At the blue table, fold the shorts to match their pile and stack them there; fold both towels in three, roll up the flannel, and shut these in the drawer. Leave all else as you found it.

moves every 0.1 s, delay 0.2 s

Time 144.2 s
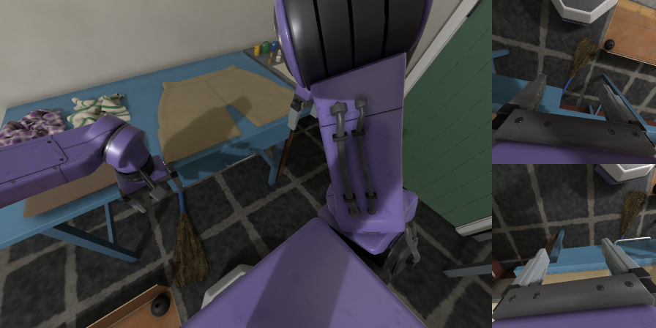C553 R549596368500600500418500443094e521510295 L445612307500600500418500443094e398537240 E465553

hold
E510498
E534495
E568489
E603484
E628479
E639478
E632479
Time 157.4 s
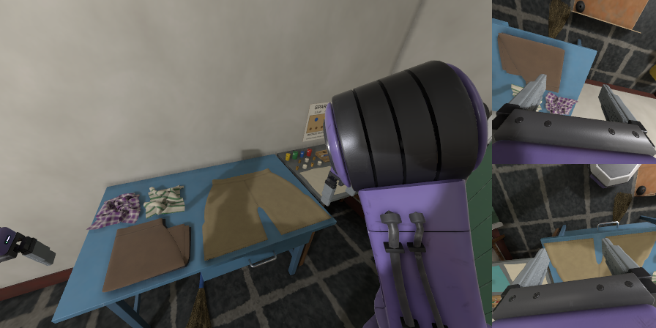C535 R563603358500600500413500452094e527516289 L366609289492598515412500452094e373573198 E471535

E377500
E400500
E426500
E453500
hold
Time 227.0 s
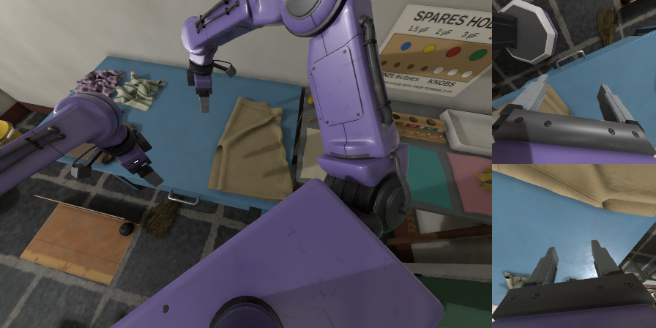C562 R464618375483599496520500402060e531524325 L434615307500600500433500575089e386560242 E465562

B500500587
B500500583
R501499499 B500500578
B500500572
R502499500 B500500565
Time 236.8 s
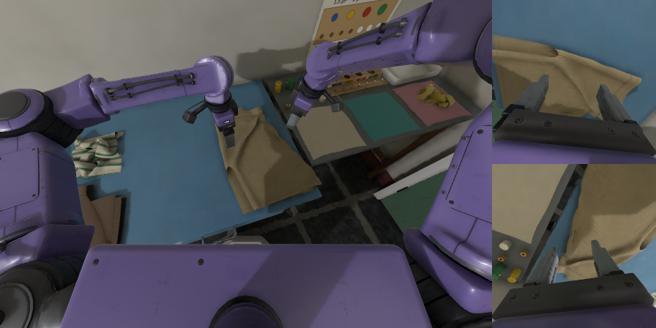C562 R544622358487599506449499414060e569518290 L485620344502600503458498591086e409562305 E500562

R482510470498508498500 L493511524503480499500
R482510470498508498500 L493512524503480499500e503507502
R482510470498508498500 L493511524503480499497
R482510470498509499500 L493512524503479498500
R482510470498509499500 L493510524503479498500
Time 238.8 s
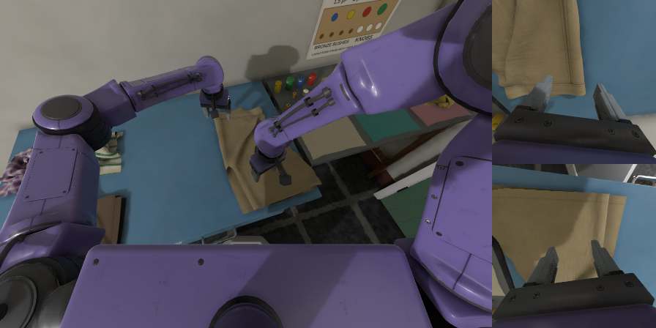C562 R517637315498600502417499445060e548511280 L475637379498599517400497509074e419568310 E500562

R487507480499506499500 L495508516502486499497
R483509472499508499500 L493511522502481498500
R482510470498509498500 L492512524503480498500
R482510469498509499500 L492511524503479498500
R483509472498508499500 L493509522503481499500
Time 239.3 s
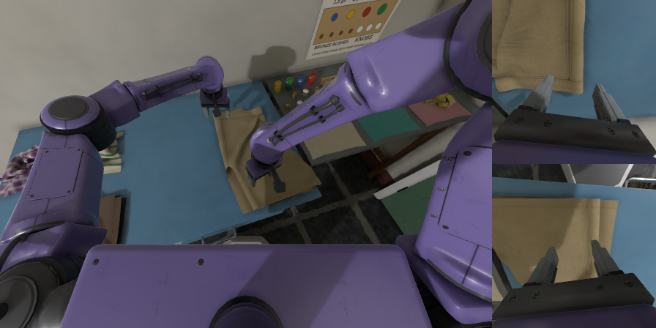C562 R514639310498600502414499449060e550513283 L474639383497598518400498495071e422570310 E500562

R489506481499505499500 L496506515502487500500
L498503507501493500500
R499501498500501500500
hold
L500500500
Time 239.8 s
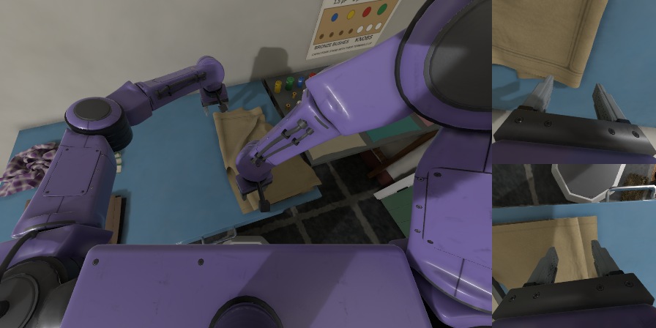C562 R508643300500600500409500458060e541513279 L472643391494598520404500472071e429572312 E500562

hold
R500500499e510502508
Re519505516
Re528509523
Re531511525
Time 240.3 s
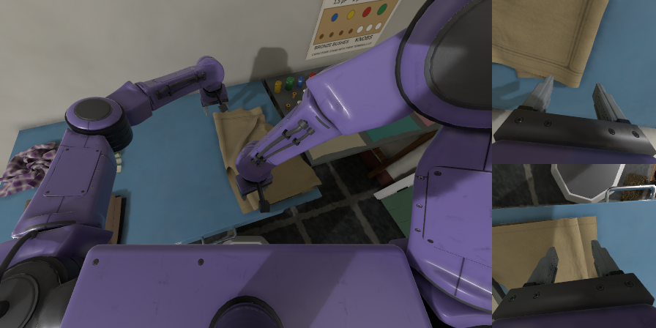C562 R508643300500600500409500458060e541514279 L472643391494598520404500471071e429572312 E500562

Re534515527
Re536519528
R500500500e538524529
R500504497500500500476e529523525 L501503499
R500511491e511517516 L504509498
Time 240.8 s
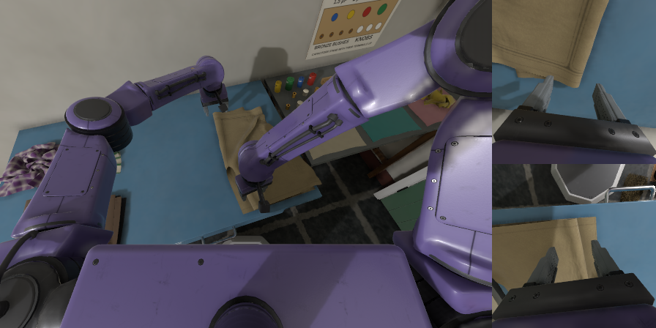C562 R508643300500600500409500458060e554519290 L472642391494598520404500471071e429572312 E500562

R500518488 L505514497501501500500
R500521491 L503517498
R500521496 L501516499
R500520499 L500517500
R500517500 L501516500
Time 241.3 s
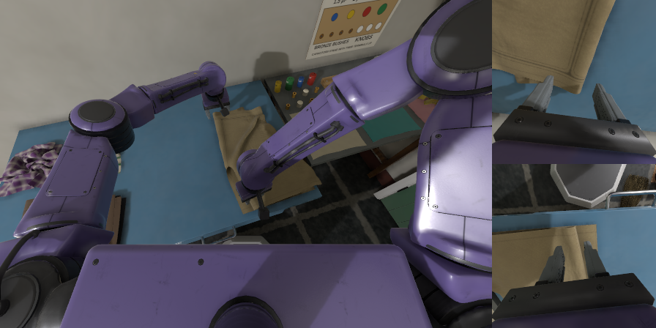C562 R508648297500600500409500458036e559526297 L473647390494598521404500472071e429573312 E500562

R500514500 L500514500
R500510500 L500509500
R500507500 L499506500
R500504500 L500504500
hold
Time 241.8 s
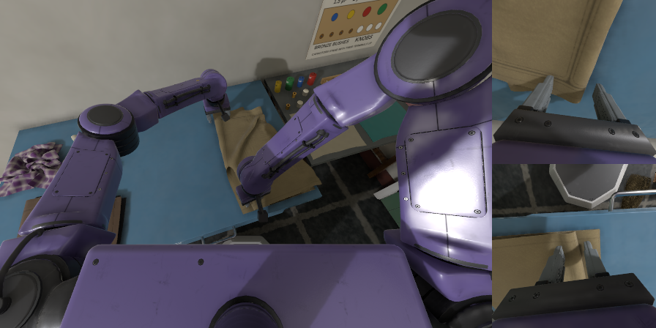C562 R508655297500600500409500458036e553529298 L473653390494598521404500472071e431576312 E500562

R500500500500500500495 L500501499500500500490e499503500
Re503501502 L498500499e496503499
R501500500500500500496 L496500498500500500492
R501500500 L495499499
R502500500500500500495 L495500499500500500491
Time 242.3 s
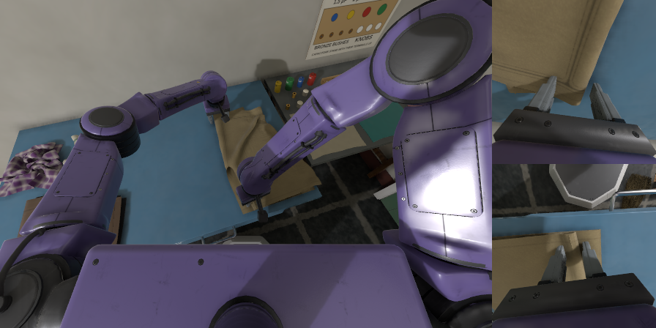C562 R508656297500600500409500458028e552530299 L472654390494598521404500472053e430577312 E500562

L495499499
R502500500500500500495 L495500498500500500491
L495499498
R501500501500500500494 L495500498500500500491
R501500501 L495500499
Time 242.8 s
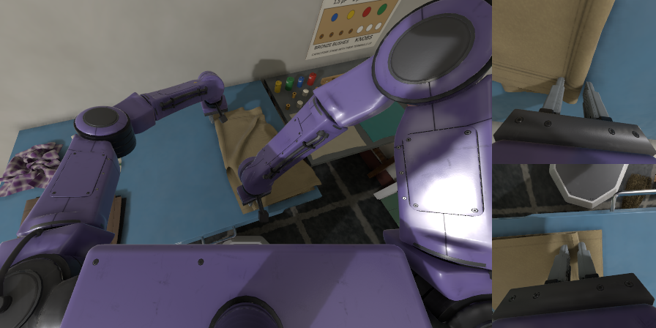C562 R508656297500600500409500458018e553530299 L470654390494598521404500472035e428577312 E500562

R502500501500500500497 L496500498499500500490
L496500499
R502500500500500500497 L496500498500500500492
L495500499
R502500500 L495500498500500500495
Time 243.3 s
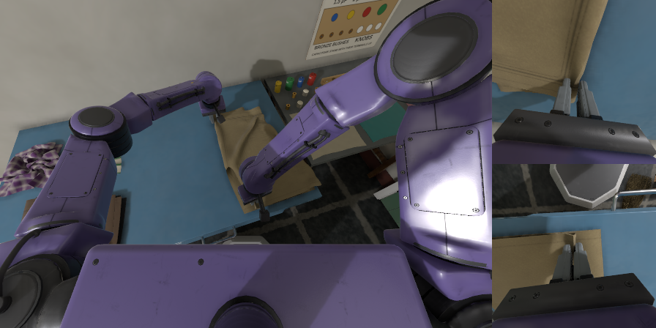C562 R509656297500600500409500458003e554530299 L468654389494598520404500472007e426577311 E500562

L495500499
L496500498
hold
hold
hold
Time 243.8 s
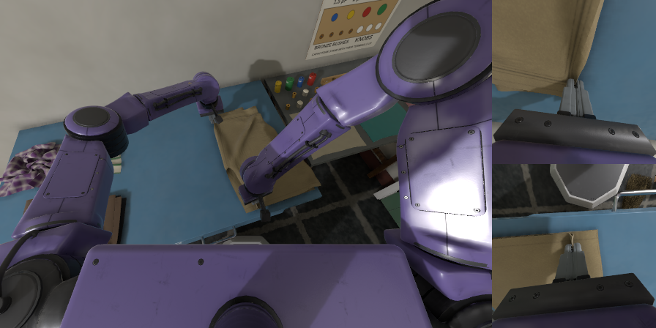C562 R509656297500600500409500458003e554530299 L466654388494598520404500472004e424576311 E500562

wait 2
R497500499 L497499500
R494500498 L495499499
R491500497 L492498498
R490500497 L491498498
R490500497 L491498498
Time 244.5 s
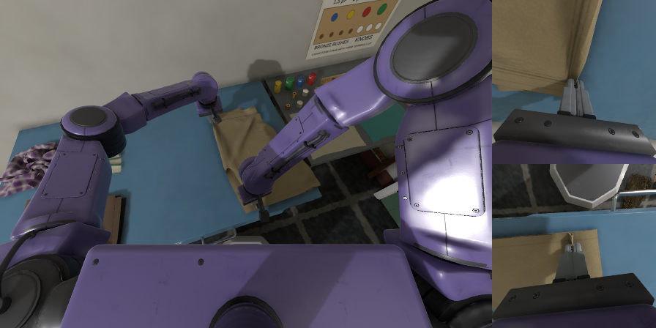C562 R508656297500600500409500458003e553530299 L465654388494598520404500472004e423576311 E500562

R490500497 L492498498
R491500497 L492498498
R490499497 L492498498
R490499497 L491498498
R490499497 L491498498e491502497
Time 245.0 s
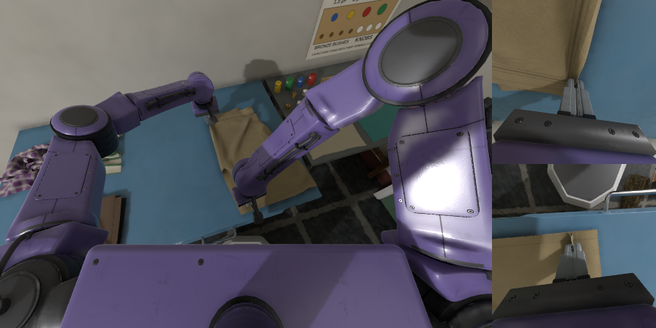C562 R504656296500600500409500458003e550530299 L462653387494598520404500472004e420575310 E500562

R490500497 L492498498
R491500497 L493498498
R493499497
L497499499
R499500499
